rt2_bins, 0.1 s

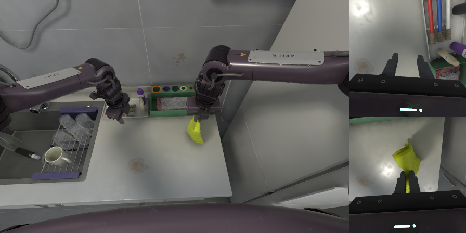R 491 -114 208, 10 5 -99, 1 -100 -5, 6. L 568 209 128, 9 1 -100, 94 -33 8, 42. Base. Camera 129 -3 767, 56 -3 -83, -5 -100 0

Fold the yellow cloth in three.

0 128 129 131 128 133 129 239 128 128 128 128 128 128 158 128 128 128
